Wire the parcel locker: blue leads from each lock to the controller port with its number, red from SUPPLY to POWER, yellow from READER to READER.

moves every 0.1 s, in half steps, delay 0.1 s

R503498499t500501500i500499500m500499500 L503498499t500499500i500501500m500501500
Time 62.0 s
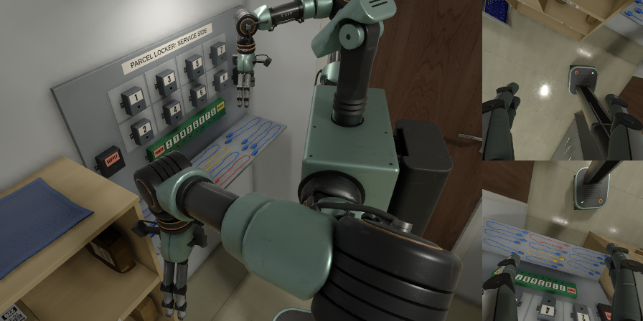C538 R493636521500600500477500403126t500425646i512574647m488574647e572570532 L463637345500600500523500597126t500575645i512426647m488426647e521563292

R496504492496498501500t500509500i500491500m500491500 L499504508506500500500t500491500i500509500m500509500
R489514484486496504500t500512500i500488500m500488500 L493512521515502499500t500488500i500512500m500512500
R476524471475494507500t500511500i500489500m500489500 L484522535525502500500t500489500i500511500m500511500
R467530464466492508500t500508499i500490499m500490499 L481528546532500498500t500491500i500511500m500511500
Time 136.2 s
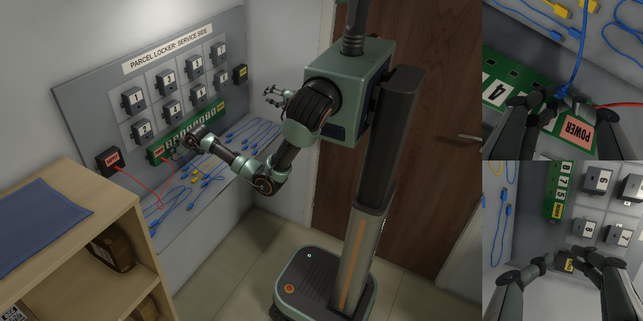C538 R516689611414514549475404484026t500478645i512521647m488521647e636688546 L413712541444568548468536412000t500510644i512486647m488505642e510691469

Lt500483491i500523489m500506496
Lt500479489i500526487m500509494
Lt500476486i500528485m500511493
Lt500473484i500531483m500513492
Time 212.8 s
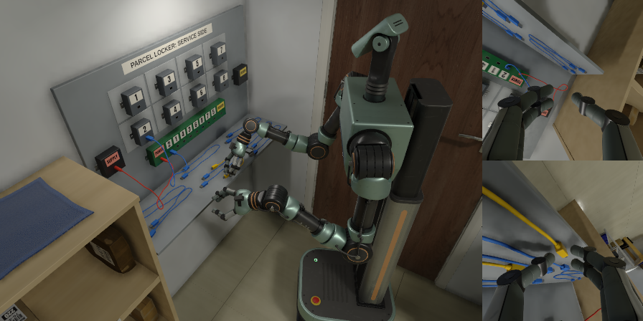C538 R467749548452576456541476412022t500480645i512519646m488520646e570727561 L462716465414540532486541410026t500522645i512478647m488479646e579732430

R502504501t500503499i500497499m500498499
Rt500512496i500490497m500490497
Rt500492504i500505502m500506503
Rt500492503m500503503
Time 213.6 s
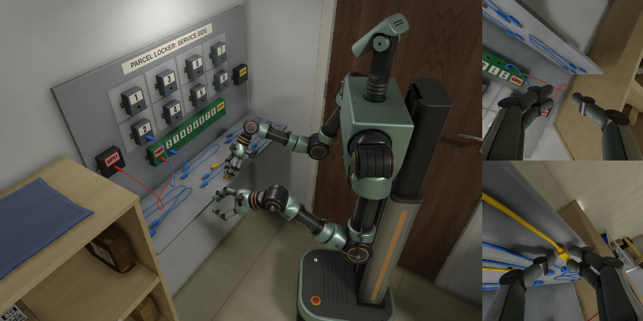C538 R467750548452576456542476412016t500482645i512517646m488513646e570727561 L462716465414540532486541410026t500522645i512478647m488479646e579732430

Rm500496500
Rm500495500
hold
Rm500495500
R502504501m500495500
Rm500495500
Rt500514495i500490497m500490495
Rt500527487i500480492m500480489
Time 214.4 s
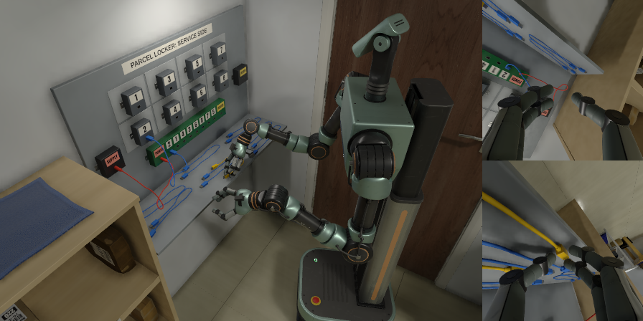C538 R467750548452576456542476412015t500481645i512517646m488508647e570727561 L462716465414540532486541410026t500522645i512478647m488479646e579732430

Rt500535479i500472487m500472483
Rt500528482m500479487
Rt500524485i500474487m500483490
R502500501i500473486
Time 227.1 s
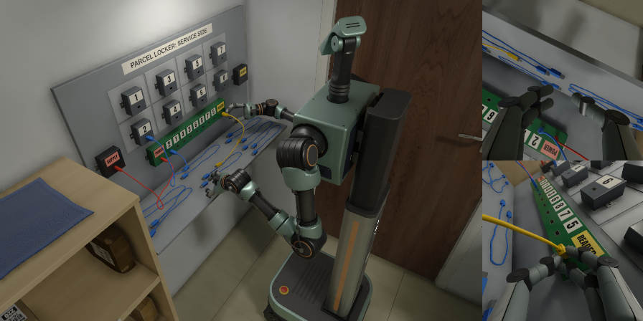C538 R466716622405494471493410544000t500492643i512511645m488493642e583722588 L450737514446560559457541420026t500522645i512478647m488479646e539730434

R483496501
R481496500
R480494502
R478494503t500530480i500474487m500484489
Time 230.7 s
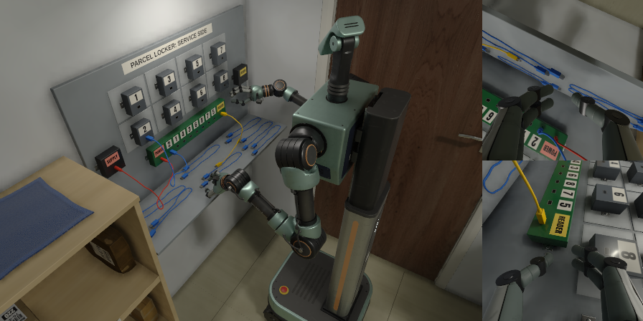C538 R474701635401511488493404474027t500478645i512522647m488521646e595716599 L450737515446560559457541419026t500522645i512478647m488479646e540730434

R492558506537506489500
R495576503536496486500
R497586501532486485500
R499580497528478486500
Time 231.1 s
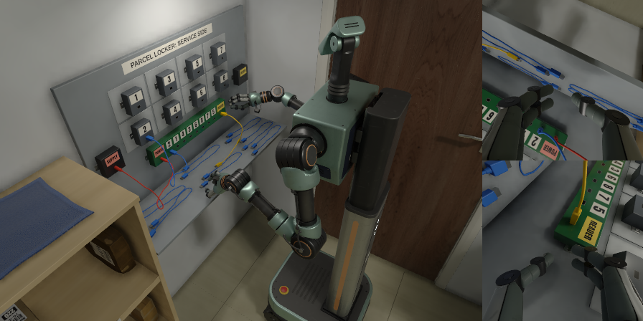C538 R473714636402520495485415450027t500478645i512522647m488521646e593719594 L450737514446560559457541420026t500522645i512478647m488479646e540730434

R497566495528474486500
R496552492527472488500
R496538494526470490500
R495528496527470488500
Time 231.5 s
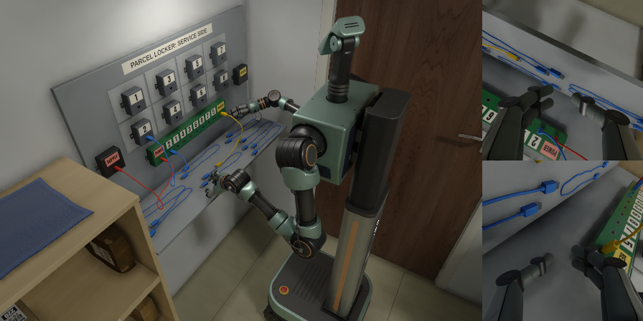C538 R472729636406531483488428432027t500478645i512522647m488521646e587719595 L450737514446560559457541420026t500522645i512478647m488479646e540730434

R494522498529470488500
R492516498528472490500
R495512496526472490500
R494508498526472490500
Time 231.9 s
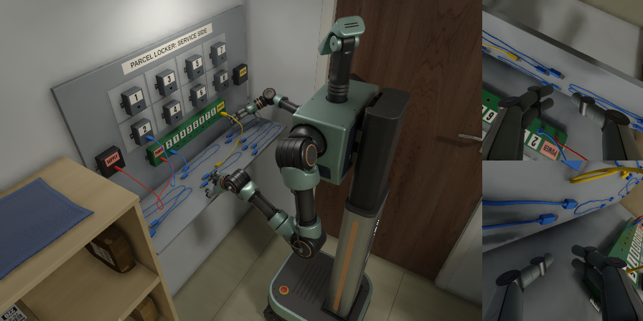C538 R471735635414542471500443418027t500478645i512522647m488521646e579715598 L450737514446560559457541420026t500522645i512478647m488479646e540730434

R496508499527470488500
R498506499525470487500
R499504497525468487500
R499506497523470488500
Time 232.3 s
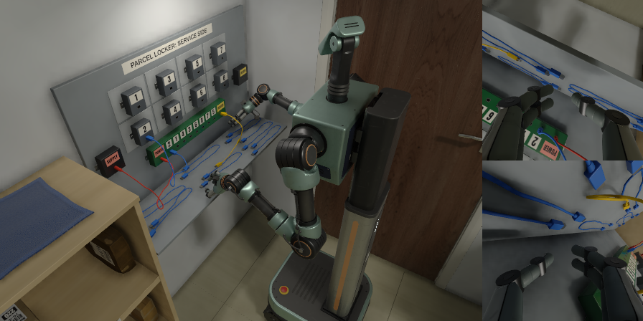C538 R470738635425555463514458410027t500478645i512522647m488521646e570710600 L450737514446560559457541420026t500522645i512478647m488479646e540730433

R499508496521470488500
R498514493518476489500
R496516492513480492500
R497518491508488496500
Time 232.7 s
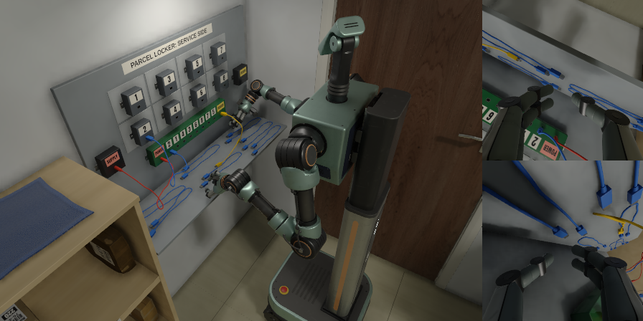C538 R470740634438566458530470409027t500478645i512522647m488521646e562704602 L450737514446560559457541420026t500522645i512478647m488479646e540730433

R497510495505494497500
R501508496
hold
R503498499500500500500
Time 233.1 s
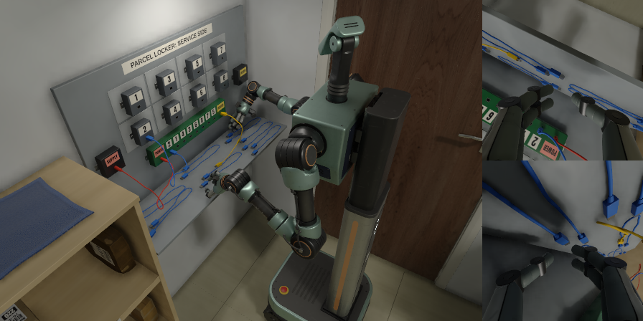C538 R469743633442569457535473410027t500478645i512522647m488521646e559702602 L450737514446560559457541420026t500522645i512478647m488479646e540730433

hold
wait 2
R497506495500496500500
R492516491500494500500
R491520489500494500500
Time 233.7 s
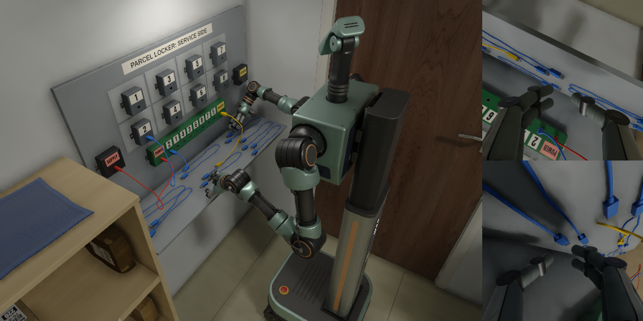C538 R469744633443569456536473411027t500478645i512522647m488521646e558702602 L450737514446560559457541420026t500522645i512478647m488479646e540730433

R493522489500494500500i500499500
R496522492t500505499i500496499m500497500
R499522496502498501500t500503500i500496500
R501516496t500507498i500494498m500495499
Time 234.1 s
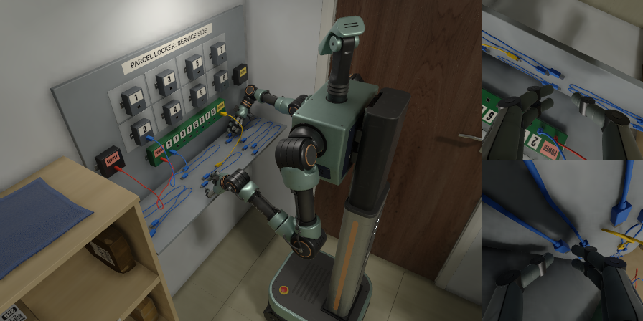C538 R467749631445569454539473412026t500478645i512521647m488521646e555699601 L450737514446560559457541420026t500522645i512478647m488479646e540730433

R501510498t500518493i500485495m500486495
Rt500528485i500477490m500477490
Rt500523488m500480492
Rt500514494i500482494m500491497
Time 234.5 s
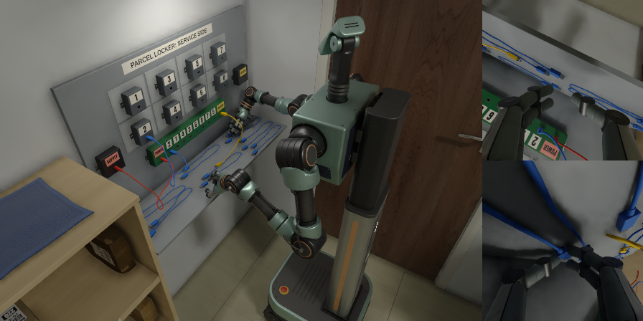C538 R467751631445569454540474412005t500490642i512515645m488508642e554699601 L450737514446560559457541420026t500522645i512478647m488479646e540730433

Rt500510496i500479492m500499501
Rt500519490i500471487m500493497
R504502495t500522487i500470485m500490495
R503494497t500524486i500468484m500489494
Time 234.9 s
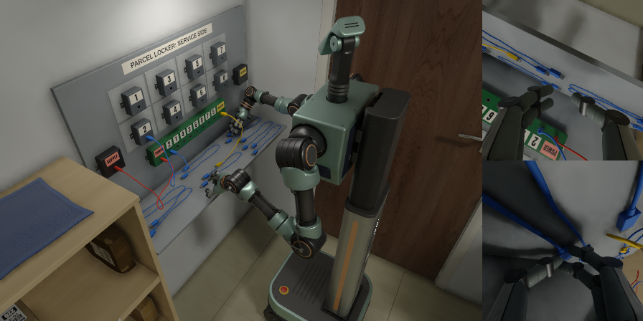C538 R467751631445569454540473412000t500492641i512516646m488501640e554699602 L450737514446560559457541420026t500522645i512478647m488479646e540730433

R503482497
R504468495t500521488i500468484m500492496
R509462492t500515493i500471487m500496499
R508474494t500510496i500475489m500500501
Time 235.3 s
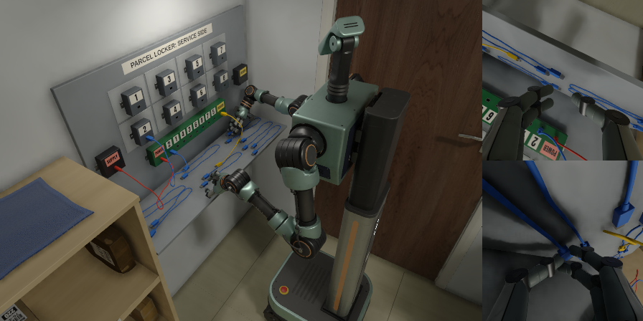C538 R467748631445570454540473412000t500493641i512517647m488498639e555700601 L450737514446560559457541420026t500522645i512478647m488479646e540730433

Rt500505499i500480492m500504502
R501496498t500506498
Rt500508497
Rt500511495i500480492m500499500
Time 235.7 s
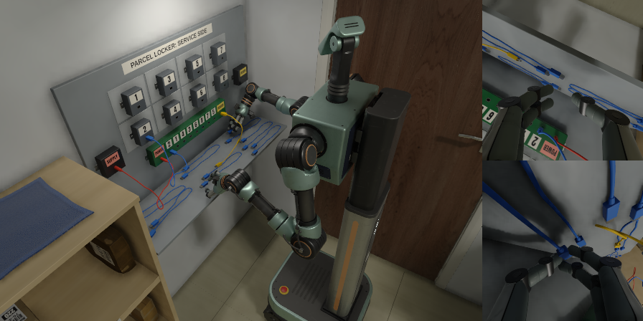C538 R468745630445570454540473412001t500490644i512515647m488501641e557702601 L450737514446560559457541420026t500522645i512478647m488479646e540730433

R504494499
R512476502504494506500
R524456504510488509500
R533438502516482516500
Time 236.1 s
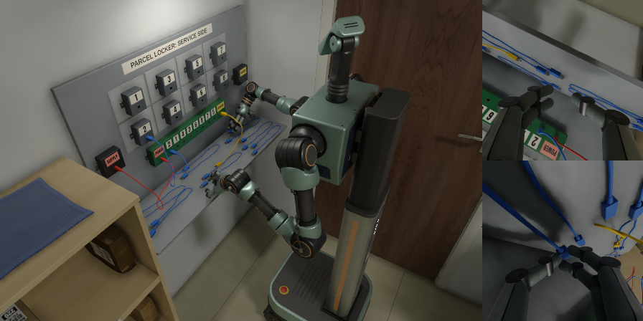C538 R469743631445569454541475412001t500490644i512515647m488501642e557702601 L450737514446560559457541420026t500522645i512478647m488479646e540730433

R537426497519478519500
R540424492521476519500
R541426484522474518500
R540432475520472517500t500515493i500477490m500497499
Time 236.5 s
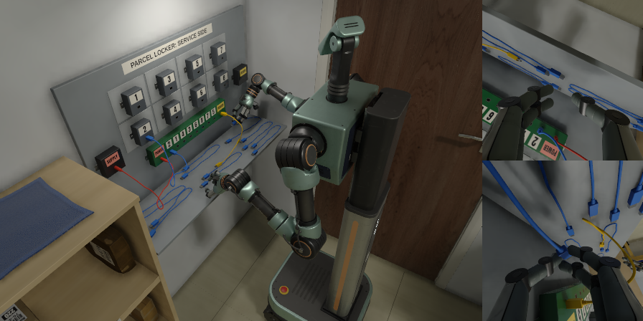C538 R476730631443569455555491417001t500490644i512515647m488501642e565705603 L450737514446560559457541420026t500522645i512478647m488479646e540730433

R540434469520470515500t500518491i500474488m500494497
R540438462520470515500t500521489i500472486m500492496
R540442456518470514500t500524486i500469483m500490494
R543444447517468512500t500518490i500472486m500495497
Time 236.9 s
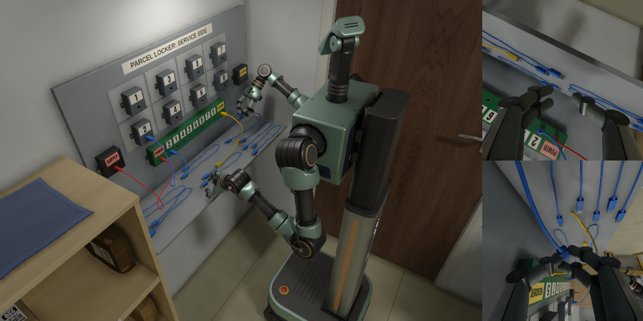C538 R484717625444569454570510430000t500491644i512515647m488499641e572707605 L450737514446560559457541420026t500522645i512478647m488479646e540730433

R543446440517468512500t500516491i500473487m500497498
R543448428515466511500t500519489i500471485m500495497
R540452423511468510500t500523487i500468484m500492496
R531460430506474508500t500526484i500466481m500490494
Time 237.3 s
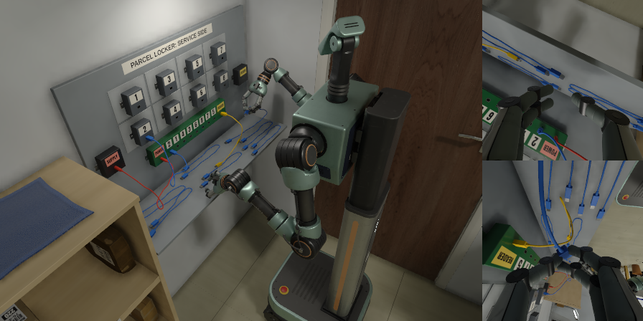C538 R492706613449571451583525449000t500491643i512515647m488498641e577708605 L450737514446560559457541420026t500522645i512478647m488479646e540730433

R520472445503482505500t500527483i500465480m500489493
R511484468499488502500i500464479m500489493
Rt500522487i500467482m500493496
Rt500517492i500471486m500497499
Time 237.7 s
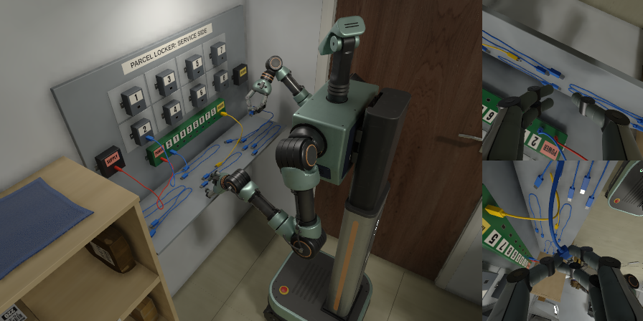C538 R497700602453570447588530462000t500492643i512516647m488497640e578710604 L450737514446560559457541420026t500522645i512478647m488479646e540730434

Rt500511495i500475489m500501501
Rt500509497i500477490m500503502
Rt500510496m500502501
hold
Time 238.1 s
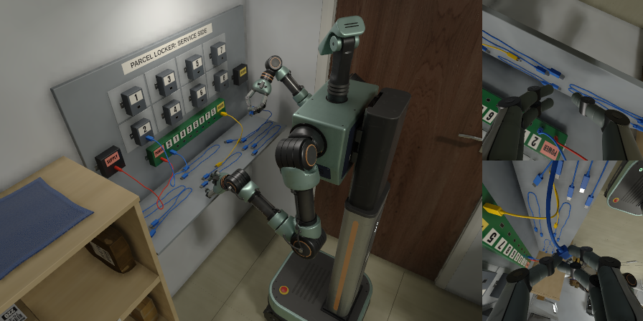C538 R497700602454570446588529463000t500491644i512515647m488499641e577709604 L450737514446560559457541420026t500522645i512478647m488479646e540730434

hold
B495505500
B486513500
B474524500
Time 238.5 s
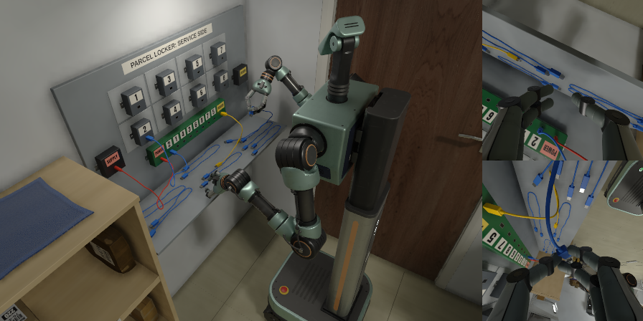C538 R497700602454570446588529463000t500490645i512515647m488499642e577709603 L450737514446560559457540419026t500522645i512478647m488479646e540730433

B465534501
B458541501
B455544501
B454544500
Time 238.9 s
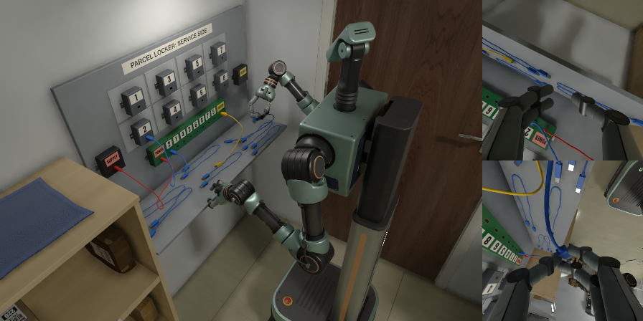C538 R501699584454570446588530463000t500490645i512515647m488499642e581709586 L454737496446560559457541419026t500522645i512478647m488479646e544730415

B459540500
B464535500
B473526501
B483516501
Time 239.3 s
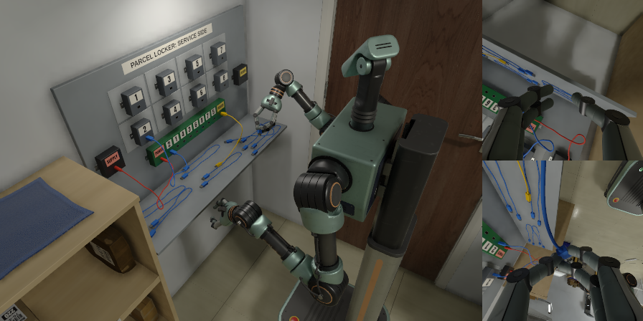C538 R505699559454570446588530463000t500490645i512515647m488499642e586709562 L459737472446560559457541420026t500522645i512478647m488479646e548730392

hold
hold
hold
hold
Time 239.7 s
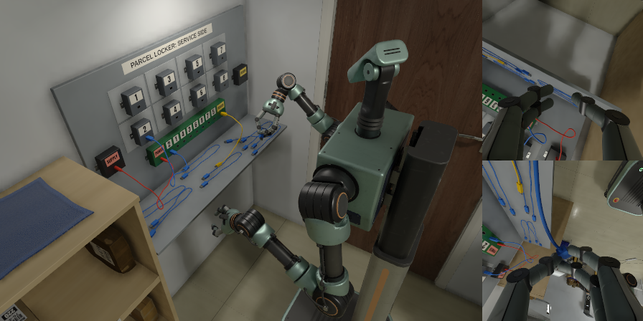C538 R506699553454570446588530463000t500490645i512515647m488499642e587709556 L460737466446560559457541419026t500522645i512478647m488479646e550730386

hold
hold
hold
hold
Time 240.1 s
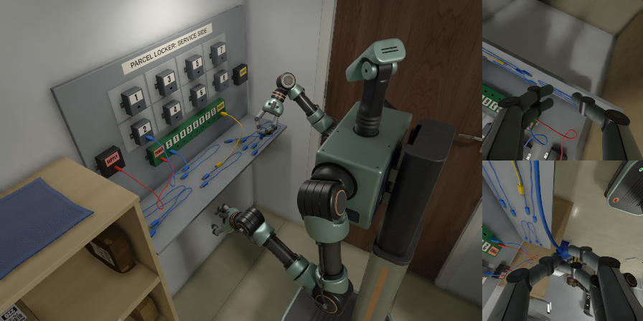C538 R506700554454570446588530463000t500490645i512515647m488499642e587709557 L460737466446560559457541419026t500522645i512478647m488479646e550730386

hold
hold
R490502511496508499500
R477506526492518499500
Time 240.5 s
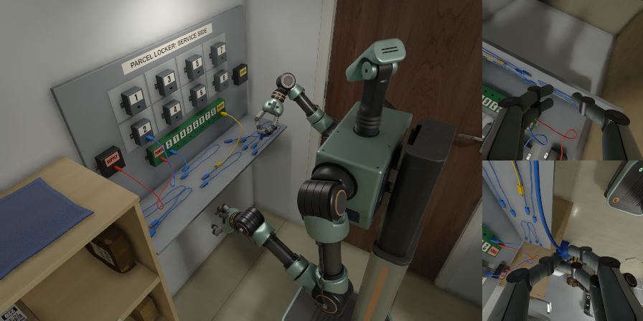C538 R506700554454570446588529463000t500490645i512515647m488499642e587709556 L460737466446560559457541419026t500522645i512478647m488479646e550730386

R463512543487528500500
R457514553485534499500
R457516555484538497500
R459516556485540495500t500515492i500475488m500497498
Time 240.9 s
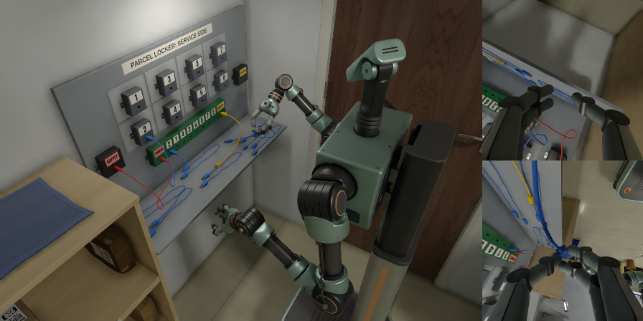C538 R499702562445566449581525446000t500490645i512515647m488499642e586709557 L460737466446560559457541419026t500522645i512478647m488479646e550730386

R463516549487538496500t500513494i500477489m500499499
R468514546487538494500
R473514544485538493500t500511495i500478490m500501501
R476514541486538491500
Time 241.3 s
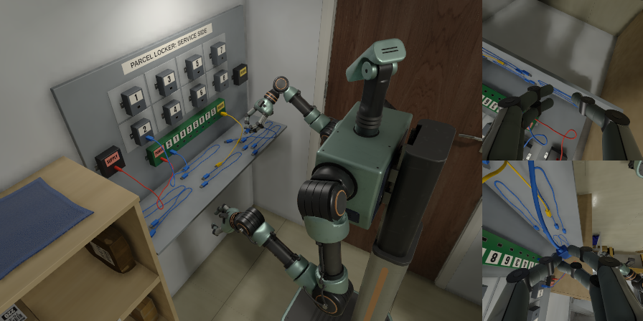C538 R491706573435563458564515424000t500490644i512515647m488499641e585708557 L460737466446560559457541419026t500522645i512478647m488479646e550730386

R481514534486536491500
R484510530488536492500
R487508527488538492500
R489506522487538489500
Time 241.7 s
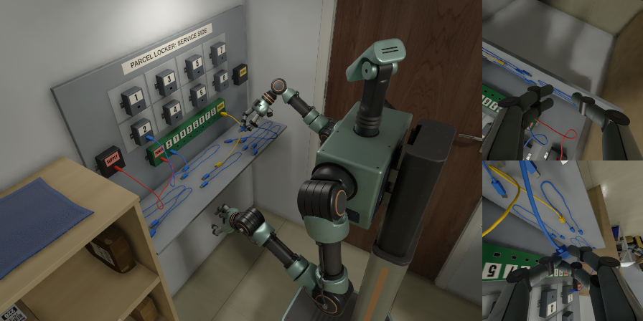C538 R486709582429564469542503409000t500490645i512515647m488500642e584708557 L460737466446560559457541419026t500522645i512478647m488479646e550730386

R491504516487536489500
R491500514486536491500
R492500510485538493500
R496500507485538493500
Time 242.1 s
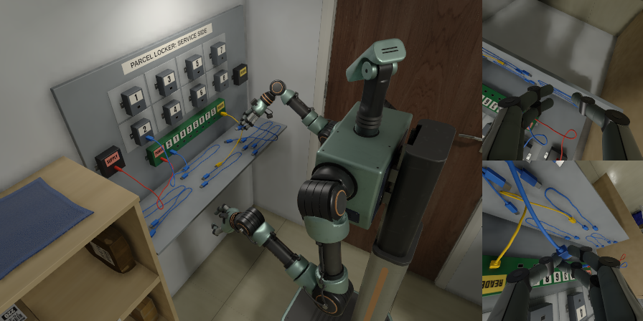C538 R484710586428567482517491402000t500490645i512515647m488500642e583709555 L460737466446560559457541419026t500522645i512478647m488479646e550730386

R496500505487536494500
R497500503487536494500
R497500501487538496500
R498500499487538496500
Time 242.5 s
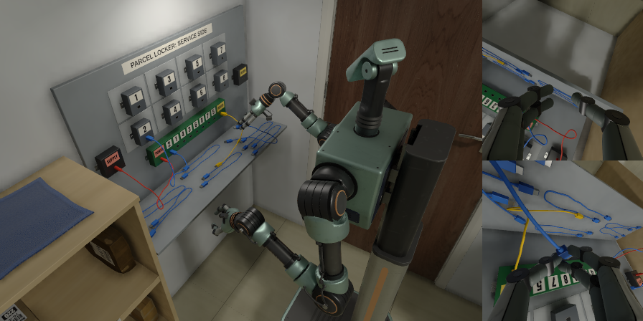C538 R483711588428569494490481402000t500490645i512515647m488500642e581711553 L460737466446560559457541419026t500522645i512478647m488479646e550730386

R500500500486538498500
R500500500488538498500
R502500501487540500500
R500498500487540500500
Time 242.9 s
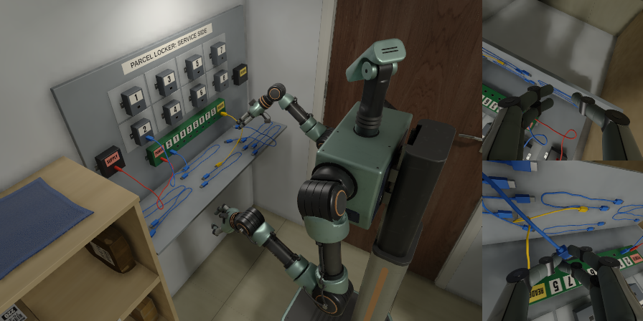C538 R483712589429570507464473411000t500490645i512515647m488500642e580714549 L460737466446560559457541419026t500522645i512478647m488479646e550730386

R499498502489540501500
R496498505491538503500
R491500510490538505500
R480500517490538505500
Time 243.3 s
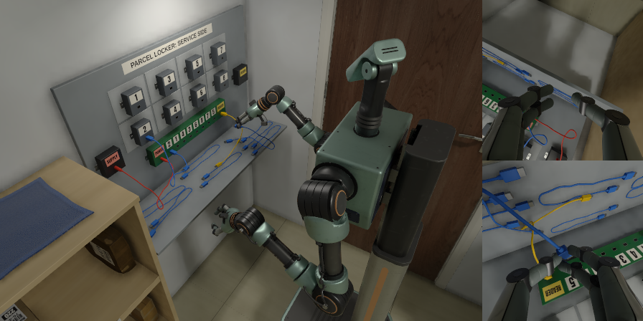C538 R482712590433571521441466427000t500490645i512515647m488500642e576716543 L460737466446560559457541419026t500522645i512478647m488479646e550730386

R456500532491530503500
R437500545495522503500
R438498541497512501500t500512494i500476488m500499499
R452498531499506502500t500516492i500473487m500496498
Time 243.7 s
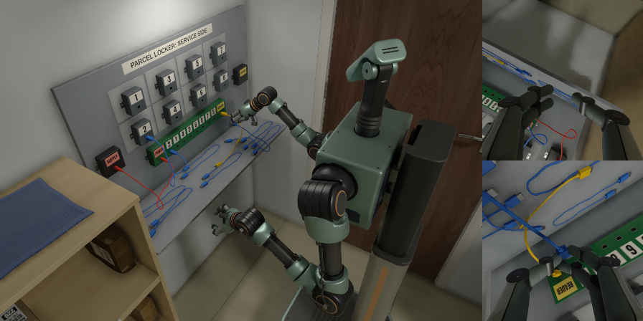C538 R474712597436571531428460444000t500490645i512515647m488500642e567712541 L460737466446560559457541419026t500522645i512478647m488479646e550730386

R466496520t500519490i500471485m500493496
R476496515m500494497
R482496511t500513494i500476488m500500499
R489498507t500510496i500478490m500502501
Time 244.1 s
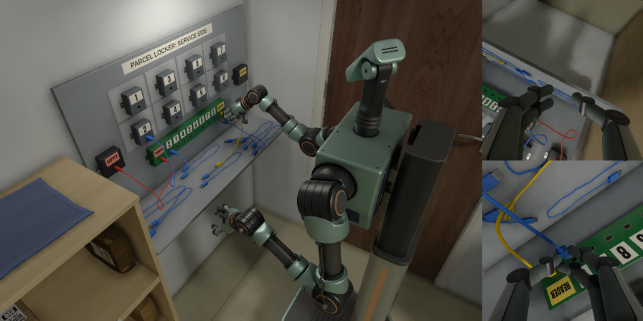C538 R465712602437571532427459446000t500490644i512515647m488497641e560707542 L460737466446560559457541419026t500522645i512478647m488479646e550730386

R495498503
R500498500
hold
hold
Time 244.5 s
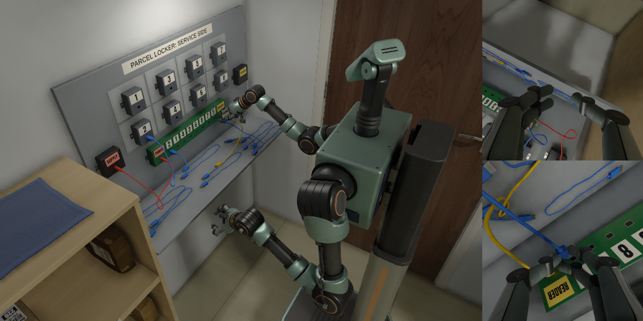C538 R464713603437571532427459446000t500489645i512514647m488499641e559705543 L460737466446560559457541419026t500522645i512478647m488479646e550730386

hold
hold
R493498502505502497500
R486496504508506496500
R480494502510508495500
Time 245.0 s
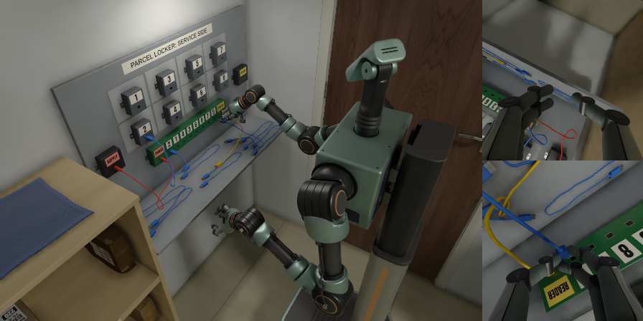C538 R463713604437571533426460446000t500489645i512514647m488499641e558705542 L460737466446560559457541419026t500522645i512478647m488479646e550730386

R482494503510508495500
R486496504
R492498506504502499500
R494496506
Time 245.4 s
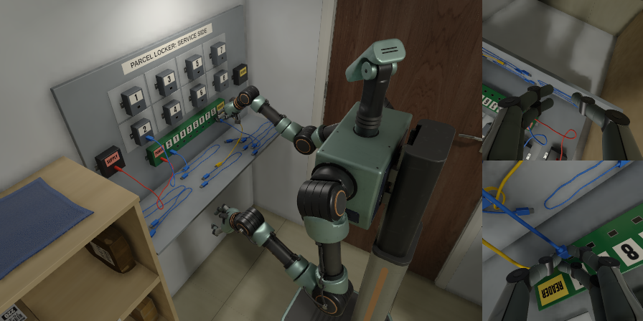C538 R459712605441570540422466447000t500489645i512514647m488499641e554703540 L460737466446560559457541419026t500522645i512478647m488479646e550730386

R492498504
R492498504
R494500504
R497498503t500514493i500477489m500499499
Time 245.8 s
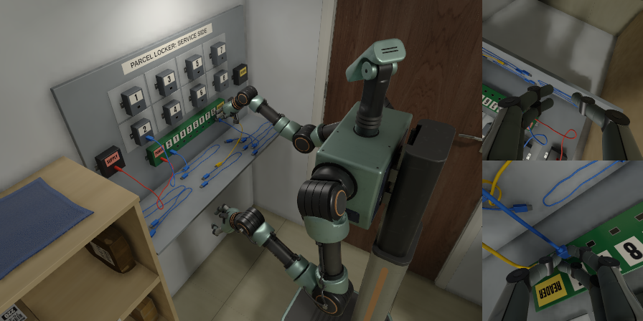C538 R458712606441570541422466447000t500489645i512514647m488499641e553701540 L460737466446560559457541419026t500522645i512478647m488479646e550730386

Rt500517491i500475487m500496498
Rt500521489i500472486m500494497
Rt500524487i500469484m500492496
Rt500526484i500467481m500491494
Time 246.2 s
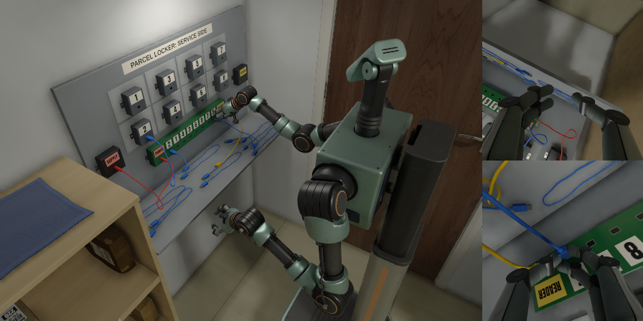C538 R457712606441570541422466447000t500490645i512514647m488498641e552701541 L460737466446560559457541419026t500522645i512478647m488479646e550730386

Rt500529481i500465479m500489493
hold
Rt500529482i500464479
R500498500
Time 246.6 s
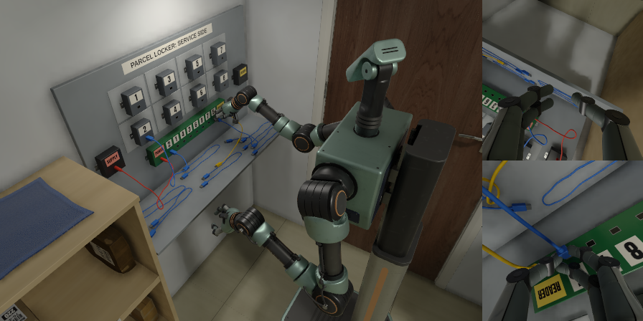C538 R457712607441570541422466447000t500491644i512515647m488496640e552701541 L460737466446560559457541419026t500522645i512478647m488479646e550730386

R497500503
R492500506
R489502507
R487502508
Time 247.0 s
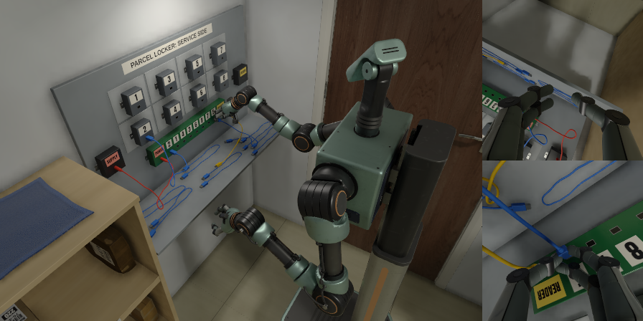C538 R457712607441570541422466447000t500491644i512514647m488496639e552700541 L460737466446560559457541419026t500522645i512478647m488479646e550730386

R484504510
R484506511
R484506510
R484506510t500531479i500468484
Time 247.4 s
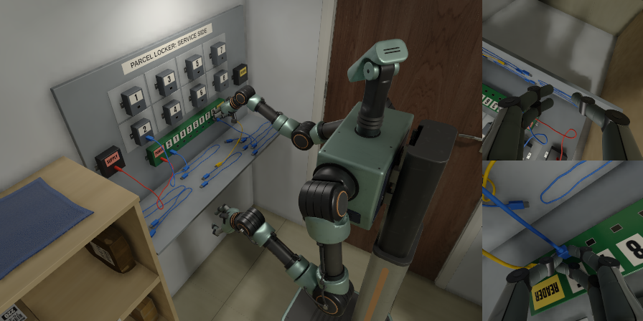C538 R455712608441570541422466447000t500491644i512514647m488495639e551698542 L460737466446560559457541419026t500522645i512478647m488479646e550730386

hold
hold
hold
R494502504t500517491i500482493m500495497
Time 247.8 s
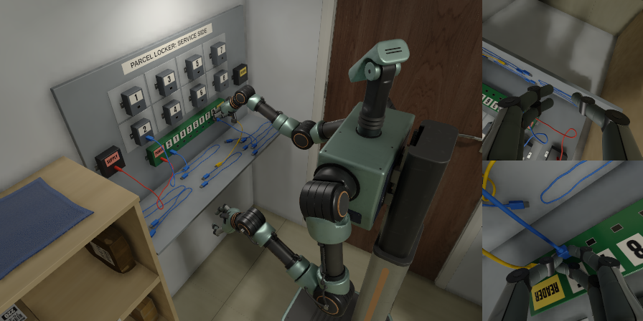C538 R455712608442570541422466447000t500491644i512515647m488495639e550697542 L460737466446560559457541419026t500522645i512478647m488479646e550730386

R503496499500500500500t500499500i500499500m500499500
R503496499t500498500i500501500m500501500
R503496497t500498500i500502500m500503500
Rt500498500i500503500m500505501
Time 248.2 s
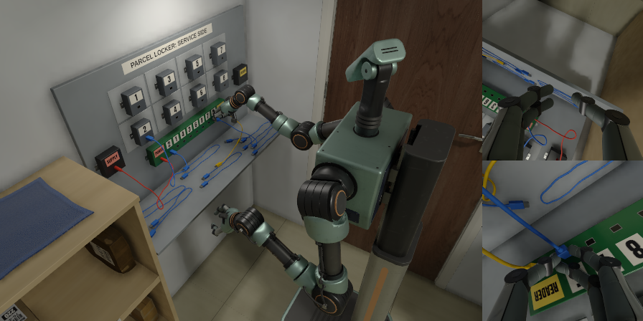C538 R455712608442571540423466446001t500488644i512516647m488496640e551698542 L459737466446560559457541419026t500522645i512478647m488479646e550730386

R506496496t500492500i500507499m500515503
R508494494t500489501i500508499m500519505
R511490491i500505500m500518505
R524478485t500495501i500501500m500513504
